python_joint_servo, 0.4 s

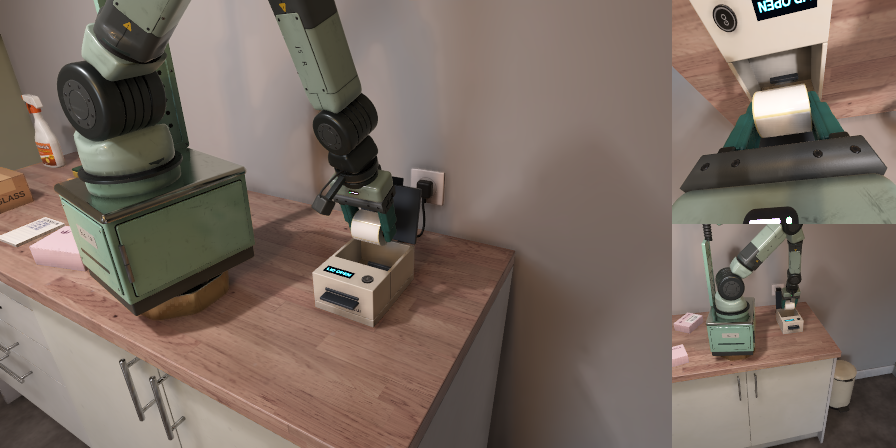R joints -13 41 24 129 29 7 -100, 290 246 128, -7 34 -94, -98 -20 0, 59. Camera 760 -316 513, -63 63 -46, 72 69 -5
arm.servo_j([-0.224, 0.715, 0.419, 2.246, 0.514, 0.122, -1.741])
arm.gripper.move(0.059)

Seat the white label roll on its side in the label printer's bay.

arm.servo_j([-0.224, 0.743, 0.431, 2.243, 0.512, 0.094, -1.741])
arm.gripper.move(0.055)
